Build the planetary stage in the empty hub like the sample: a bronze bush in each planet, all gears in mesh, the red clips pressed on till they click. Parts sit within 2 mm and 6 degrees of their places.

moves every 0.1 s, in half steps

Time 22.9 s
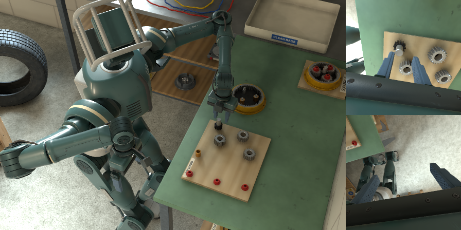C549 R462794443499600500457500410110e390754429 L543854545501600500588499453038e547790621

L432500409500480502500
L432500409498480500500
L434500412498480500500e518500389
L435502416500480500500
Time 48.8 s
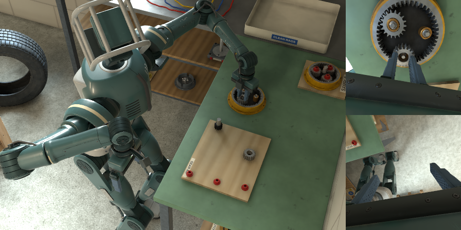C549 R462794443500600500457500410110e390754429 L572862584501600499571499430025e530793646

L502542502
L502544502
L502544502
L502544502
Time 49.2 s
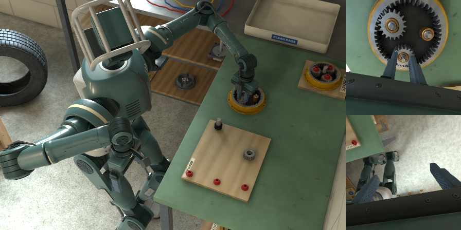C549 R462794443500600500457500410110e390754429 L572865584501600499571499430025e530793646

L502542502
L502544502
L502542502
L502532502e505496497
L502520502e500496500
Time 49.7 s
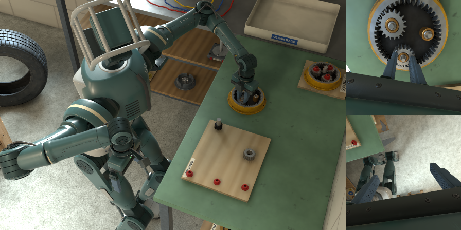C549 R462794443500600500457500410110e390754429 L572865584501600499571499430025e531793645

L500506502
L500496502
L500494502
L500494500
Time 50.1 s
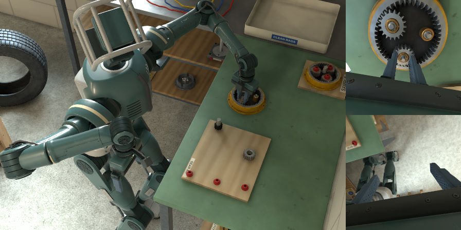C549 R463794443499600500457500410110e390754429 L572865584500600499571500430025e530793646

hold
hold
L502486500
L501472496500500500537
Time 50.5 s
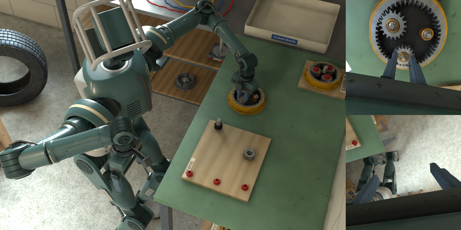C549 R462794443499600500457500410110e390754429 L572863584500600500571500430025e530792646

L500470480500504500500
L498480459502508500500
L500490429500516500500
L498496406500520500500
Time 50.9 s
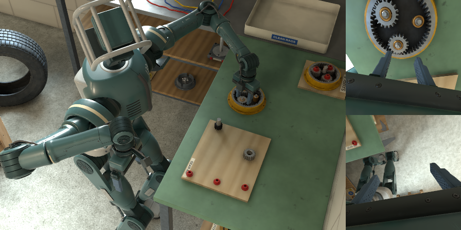C549 R462794443499600500457500410110e390754429 L572858576500600500567500426054e534791641

L497500393500522500500
L497502389500524500500e556494413
L500502388500524500500
L500500388500524500500
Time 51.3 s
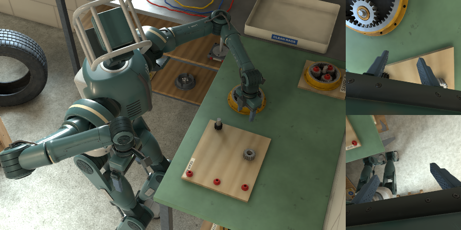C549 R462794443499600500457500410110e390754429 L572858553500600500554500416062e546791624

L496500387500524500500
L496500387498524500500
L498500387498524500500
L499502390498522500500
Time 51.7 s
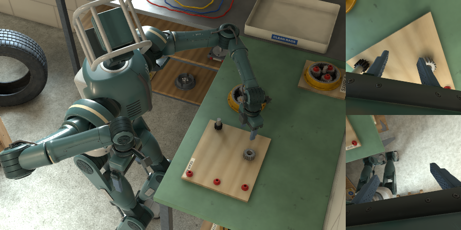C549 R462794443499600500457500410110e390754429 L571858530500600500538500408062e552792602

L499502404500520500500
L499504424500516500500
L499510455498510500500
L500518478
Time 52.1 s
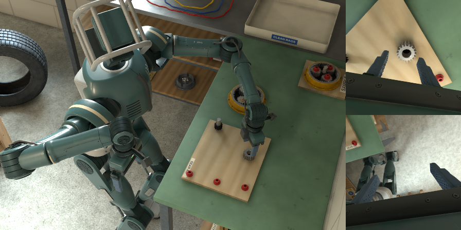C549 R462794443499600500457500410110e390754429 L571859513500600500527500404062e553794587

L501514494
L500506498500500498500
hold
hold
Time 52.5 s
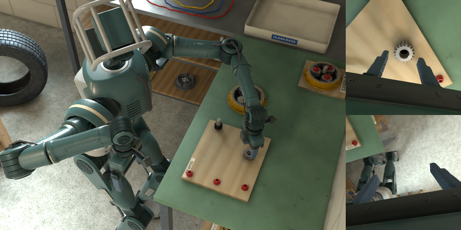C549 R462794443499600500457500410110e390754429 L571861512500600500527500404062e553795585

L500512500
L500526500
L498534500500502500500
L498530498
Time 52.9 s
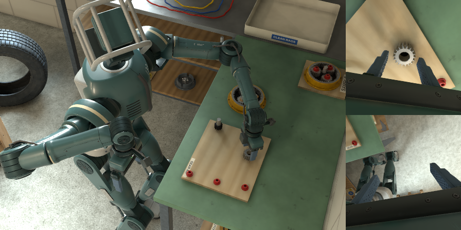C549 R462794443499600500457500410110e390754429 L571865512501600500526500404062e553797585

L500518498
hold
hold
L500500500500500500475
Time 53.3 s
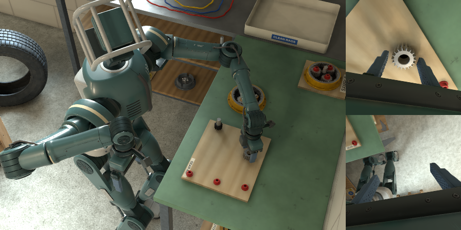C549 R462794443499600500457500410110e390754429 L571868512501600500526500403062e553798585

hold
hold
hold
hold
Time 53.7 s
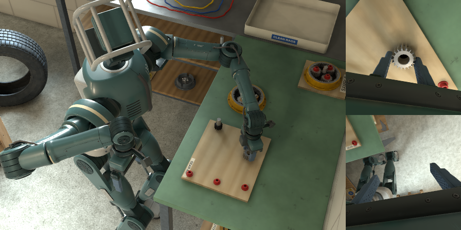C549 R462794443499600500457500410110e390754429 L571868512501600500526500403048e553798585

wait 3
L500486500
L500470502
L502450513498502500500
L506440530498506502500
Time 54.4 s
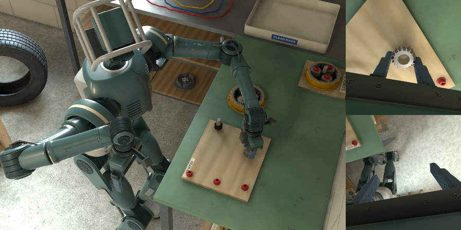C549 R462794443499600500457500410110e390754429 L571863513501600500526500403048e553795586

L514452556500510502500
L517472579500516500500
L520490596500518500500e495484587
L522494604500520500500
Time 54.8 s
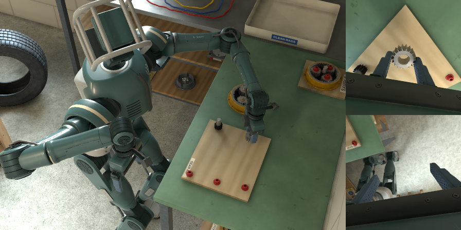C549 R462794443499600500457500410110e390754429 L574856528500600499516499401048e553791601

L522498606502520500500
L522500606502520500500
L524500607500520500500
L524498607500522500500
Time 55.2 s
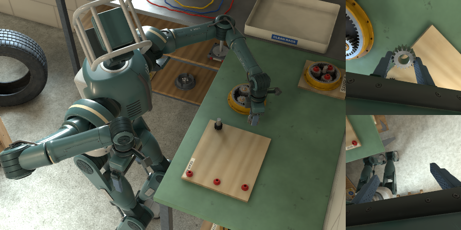C549 R462794443499600500457500410110e390754429 L579856551500600499501499400048e548791620

L522498606500522500500
L523500609500520500500
L522500606500520500500
L523498602502520500500
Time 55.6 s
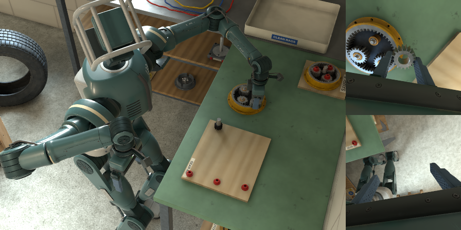C549 R462794443499600500457500410110e390754429 L584856573500600499486499401048e539791635

L519498589502518500500
L515500570500514500500
L510508545500508500500
L506512522500504500500
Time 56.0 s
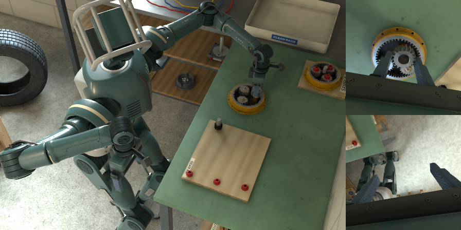C549 R462794443499600500457500410110e390754429 L587856588500600499476499403048e534792642

L502510509
hold
hold
hold
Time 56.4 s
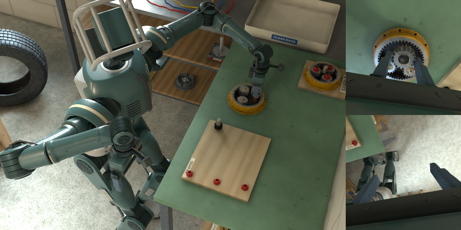C549 R462794443499600500457500410110e390754429 L587858589500600499475499403048e533792642

L501504496
L501512496502500498500
L500518498
L500518498
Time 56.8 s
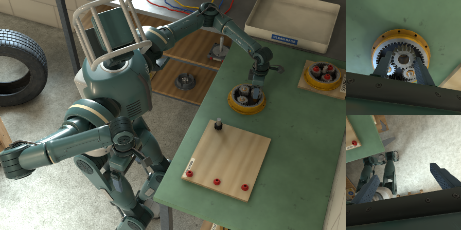C549 R462794443499600500457500410110e390754429 L588861589501600500475500403048e534793642

L500518498
L500518500e502496498
L500520500
L500524500
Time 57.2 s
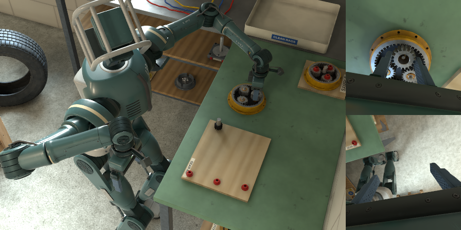C549 R462794443499600500457500410110e390754429 L588863589501600500475501403048e534792641

L500530500
L500534500
L500542500
L502542500
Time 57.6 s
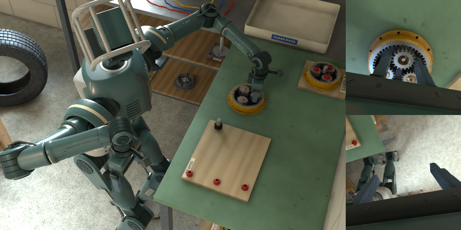C549 R462794443500600500457500410110e390754429 L587866589501600500475501403048e535793641

L502542500
L502540500
L502534500
L500528500
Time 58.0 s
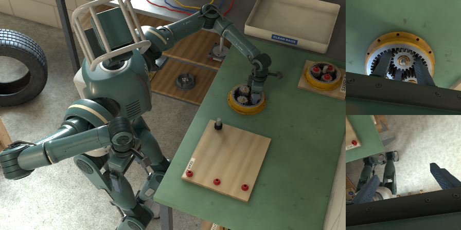C549 R462794443500600500457500410110e390754429 L588869589501600500475500403048e535794640

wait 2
L500512500
L500502500500502502510
L500500500500502502504
hold
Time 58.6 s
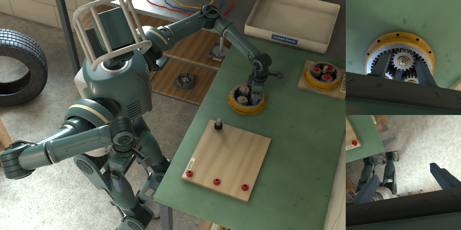C549 R463794443499600500457500410110e390754429 L588869589501600500475500403052e535794640

hold
L498498500
L500486500
L500470500
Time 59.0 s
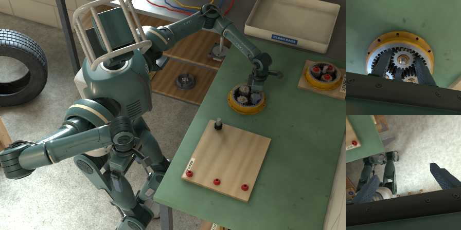C549 R462794443499600500457500410110e390754429 L588867589501600500474500403052e535794641

L496448497
L491434494500500500482
L477436481
L461452468
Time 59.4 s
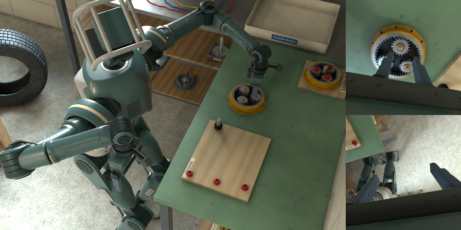C549 R462794443499600500457500410110e390754429 L584854586501600500474500403037e534791642

L445472450
L431488437
L422498432e511496486
L420500429e515494476
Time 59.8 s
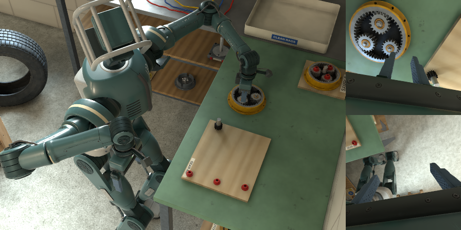C549 R462794443499600500457500410110e390754429 L570852573501600500475500403034e534790641

L420500429e522494472
L420502431
L422500432
L424500432
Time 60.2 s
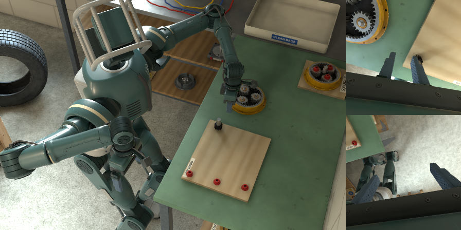C549 R462794443499600500457500410110e390754429 L553852559501600500475500403034e540789635

L432500440
L448502455
L469510473
L484514487
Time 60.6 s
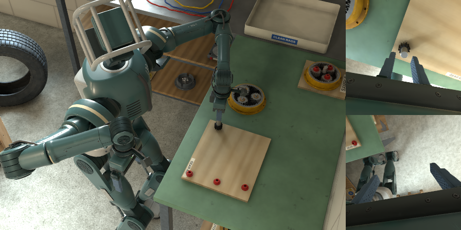C549 R462794443499600500457500410110e390754429 L544853550500600500475500403034e545790626

L495512495
hold
hold
hold
L500508500
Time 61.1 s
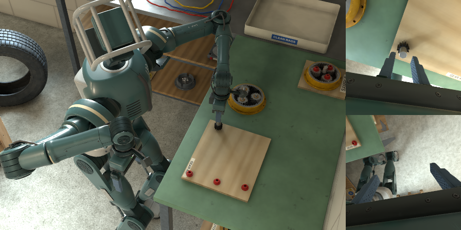C549 R462794443499600500457500410110e390754429 L543854550500600500474500403034e545791626

L500516500
L500526500500498500500
L502530500e503502496
L502528500e501504496
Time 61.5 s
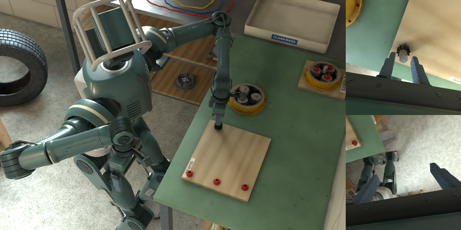C549 R462794443499600500457500410110e390754429 L543860550500600500475500403034e545792625

L502520500
L500512500
hold
L500500500
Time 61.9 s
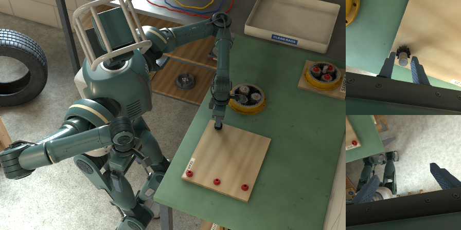C549 R462794443499600500457500410110e390754429 L543862550500600500475500403034e545793625

L500500500500500498474
hold
L500500500500500500500
hold
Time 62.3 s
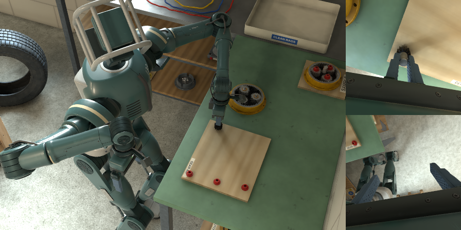C549 R462794443499600500457500410110e390754429 L544862550501600500475500403017e545793625

hold
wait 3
L500486500
L502470502
L508452510500496500500
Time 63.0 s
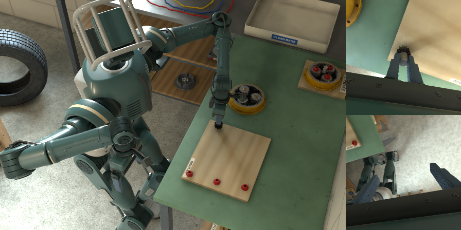C549 R462794443499600500457500410110e390754429 L544859550501600500475500403017e545792625

L516444522500492500500
L535454541500486500500
L550474559500482500500
L563490572500476500500
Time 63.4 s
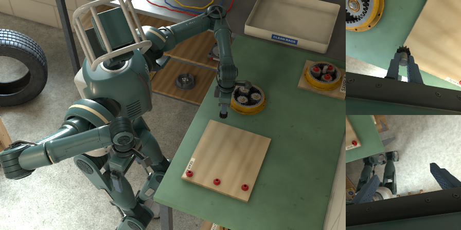C549 R462794443499600500457500410110e390754429 L550850558500600500484500401017e540789634

L568496579500474500500
L570500581500474500500
L570500581500474500500
L570500581502474498500
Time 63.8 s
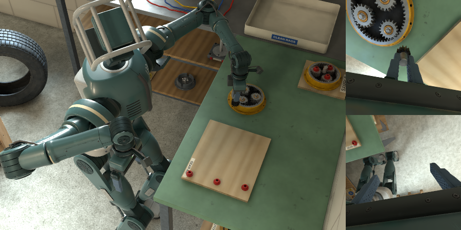C549 R462794443499600500457500410110e390754429 L565850575500600499503499400017e532790644

L568498579502474498500
L558498566500478500500
L546500554500482500500
Re500500500 L528508532500488498500e495494505
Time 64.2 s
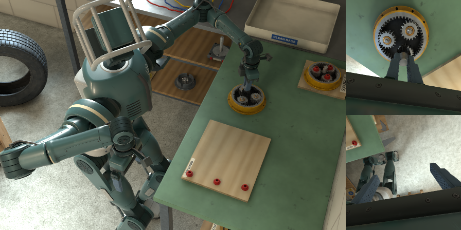C549 R462794443499600500457500410110e390754429 L577850589500600500519500402017e528791648

L515512515
L505508505500498500500
hold
hold
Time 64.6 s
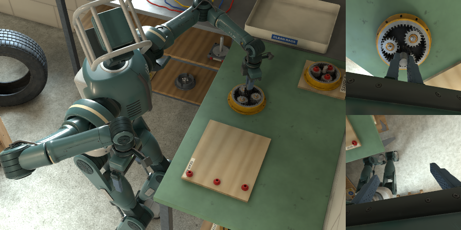C549 R462794443499600500457500410110e390754429 L579852591501600500522500402017e528790648

hold
L500502498
L500506498
L500508500
L500510500
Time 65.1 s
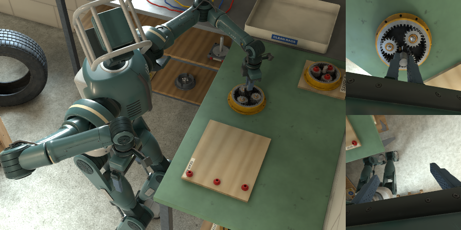C549 R462794443499600500457500410110e390754429 L579853591500600500522500402017e528790648

L500510500
L500510500
L500510500
L500510500
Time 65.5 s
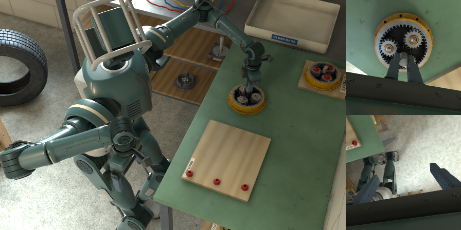C549 R462794443499600500457500410110e390754429 L579856591501600500522500402017e528791647

L500510500
L500510500
L500510500
L500508500
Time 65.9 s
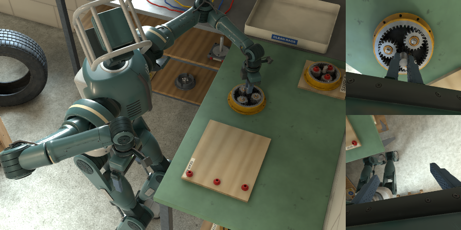C549 R462794443499600500457500410110e390754429 L579858591501600500522500402017e529791647

L500508500
L500510500
L500510500
L500510500
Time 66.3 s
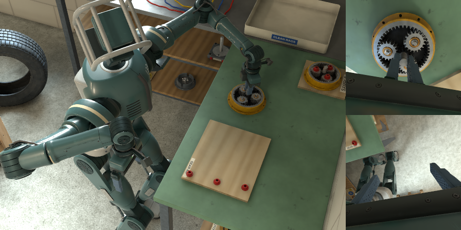C549 R462794443499600500457500410110e390754429 L579860591500600500522500402017e529792647

L500510498
L500510500
L498506500
L498504500
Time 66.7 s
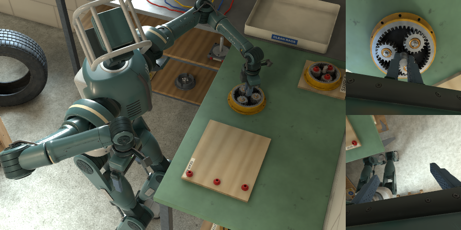C549 R462794443499600500457500410110e390754429 L579862591501600500522500402017e529792647

hold
L500504500500500500500
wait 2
L500502500
L500502500500500500511
hold
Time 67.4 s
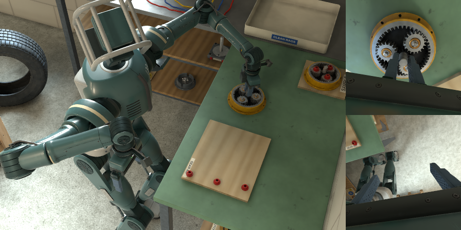C549 R462794443499600500457500410110e390754429 L579862591501600500522500402026e529792647

hold
hold
L498496500
L498484500
L500468498
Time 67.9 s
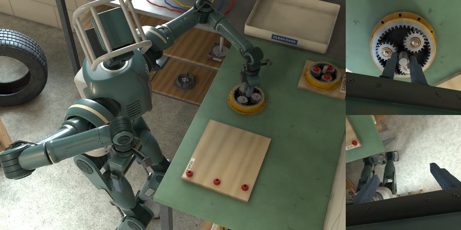C549 R462794443499600500457500410110e390754429 L579861591501600500522500402028e529792647

L500460492
L496460477500500500506
L492474449
L491490421
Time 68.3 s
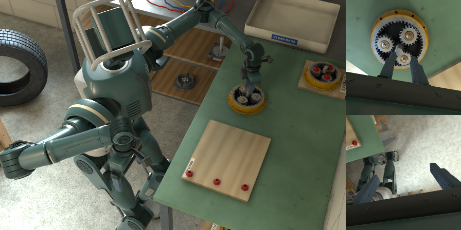C549 R462794443499600500457500410110e390754429 L578853586501600500522500402034e531791645

L487500400
Re500500500 L485500391e554492431
L484500385
L486500385
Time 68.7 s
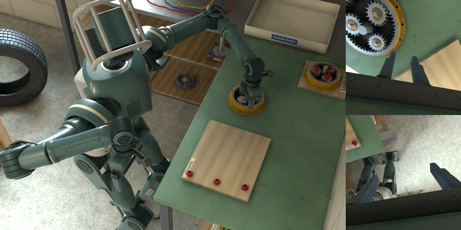C549 R462794443499600500457500410110e390754429 L575853564501600500522500402034e542789631

L484502385
L484500385
L484500385
L484500385
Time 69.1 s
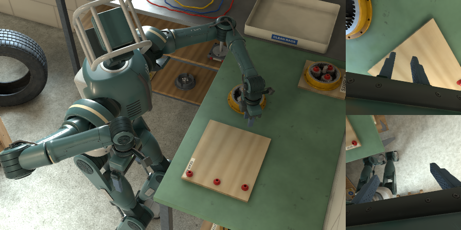C549 R462794443499600500457500410110e390754429 L572853540501600500522500402034e550790612

L484500385e519496394
L486500385
L486498383
L484500385
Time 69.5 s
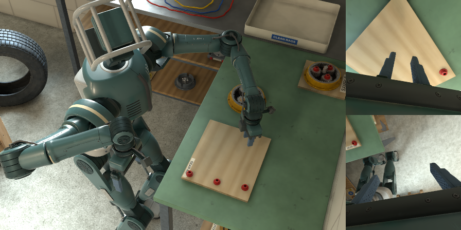C549 R462794443499600500457500410110e390754429 L569853515501600500522500403034e553790589

L484500385
L484500385
L484500385
L485504391
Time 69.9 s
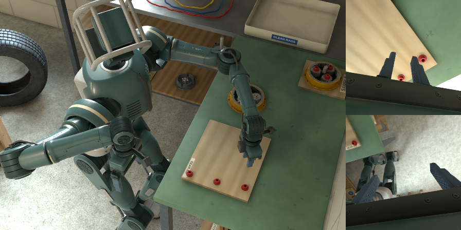C549 R462794443499600500457500410110e390754429 L565853491501600500522500403034e549792565

L489516410500502500500
L493530433
L497538463
L501536486
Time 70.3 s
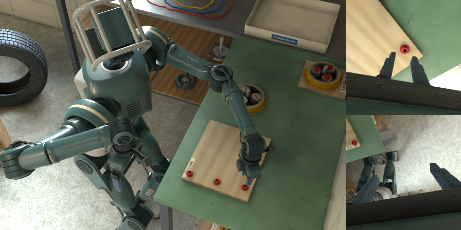C549 R462794443499600500457500410110e390754429 L563858476500600501521500402034e540795548

L502524498
hold
hold
hold
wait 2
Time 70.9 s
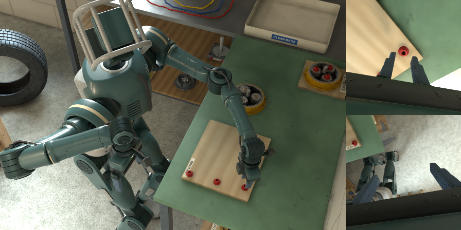C549 R462794443499600500457500410110e390754429 L564861476501600500521500402034e540797548

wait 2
L502508500
L502518500500498500500
L500530500
L498536500
